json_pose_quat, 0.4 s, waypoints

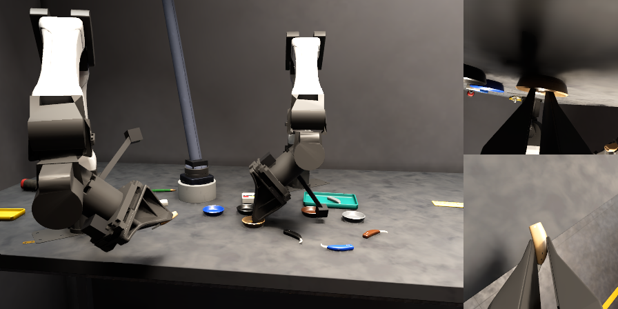R 307 -219 88, 10 74 -66, 80 34 50, 13. L 247 18 17, -42 -63 -65, 84 -55 0, 11. Camera 907 -462 321, -83 52 -20, 53 85 0
{"right": {"position": [0.307, -0.219, 0.088], "rotation": [0.144, -0.425, -0.806, -0.386], "gripper": 0.013}, "left": {"position": [0.247, 0.018, 0.017], "rotation": [0.198, 0.800, 0.433, -0.367], "gripper": 0.011}}

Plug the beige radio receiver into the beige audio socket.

{"right": {"position": [0.304, -0.219, 0.090], "rotation": [0.131, -0.454, -0.791, -0.389], "gripper": 0.010}, "left": {"position": [0.248, 0.015, 0.034], "rotation": [0.197, 0.798, 0.441, -0.360], "gripper": 0.008}}
